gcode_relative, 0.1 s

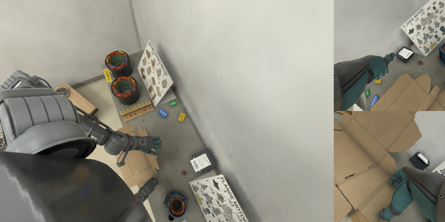R 25 20 16, 0 -1 -100, 99 16 0, 78, tips 15 0 124, 21 94 125, 4 93 124, -12 95 122. L 165 176 293, 0 0 -100, -91 41 0, 0, tips 65 -96 80, 23 -80 104, 5 -84 111, -13 -78 106. Base. Head 55 69. Camera 192 46 1060, 21 30 -93, 82 -57 0

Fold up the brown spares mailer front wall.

T1 G91 G1 X0.0 Y0.0 Z0.0 A0.0 B0.0 C0.0 S79.2
T2 G91 G1 X8.2 Y-1.2 Z-16.5
